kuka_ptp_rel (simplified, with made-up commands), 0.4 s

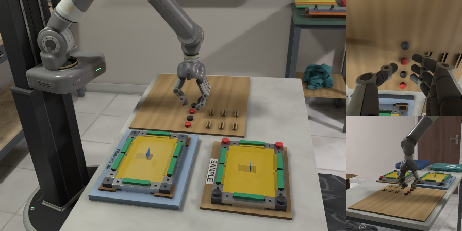R joints -21 34 -2 106 -10 47 -11, 558 176 65, -1 0 -100, 96 28 -1, 35, tips 0 -30 176, 30 29 178, 0 29 178, -30 29 178. Torso joints 736. Camera 1164 -1023 782, -43 75 -50, 88 48 -5

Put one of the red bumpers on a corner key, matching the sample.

PTP_REL {A1 -0.02, A2 0.48, A3 0.04, A4 -0.01, A5 0.17, A6 -0.56, A7 0.20}
GRIP(35.2)
